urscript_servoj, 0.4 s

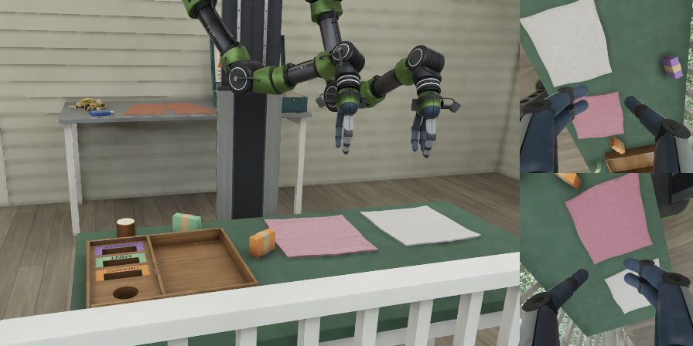R joints -48 33 76 -33 -86 -127, 534 197 279, 0 0 -100, -99 16 0, 48, tips 0 -33 146, 12 31 146, -12 31 146. L joints 25 16 103 21 -84 151, 568 404 278, 0 0 -100, 99 -16 0, 48, tips 0 33 146, 12 -32 147, -12 -32 147. Torso joints 777. Base. Camera 1796 -197 575, -95 12 -28, 12 99 3
servoj([-0.8425, 0.5787, 1.3298, -0.5751, -1.4956, -2.2188]) # right
rq_move(159) # right
set_thumb([0.000, -0.033, 0.146]) # right
set_index([0.012, 0.031, 0.146]) # right
set_middle([-0.012, 0.031, 0.146]) # right
servoj([0.4331, 0.2812, 1.7984, 0.3658, -1.4743, 2.6283]) # left
rq_move(158) # left
set_thumb([0.000, 0.033, 0.146]) # left
set_index([0.012, -0.032, 0.147]) # left
set_middle([-0.012, -0.032, 0.147]) # left
set_torso([0.777])
set_base([0.000, 0.000, 0.0000])

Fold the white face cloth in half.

servoj([-0.8444, 0.5842, 1.3195, -0.5768, -1.4935, -2.2155]) # right
set_thumb([0.000, -0.033, 0.145]) # right
set_index([0.012, 0.032, 0.147]) # right
set_middle([-0.012, 0.032, 0.147]) # right
servoj([0.4371, 0.2837, 1.7924, 0.3693, -1.4727, 2.6249]) # left
set_thumb([0.000, 0.033, 0.145]) # left
set_base([0.004, 0.002, 0.0675])
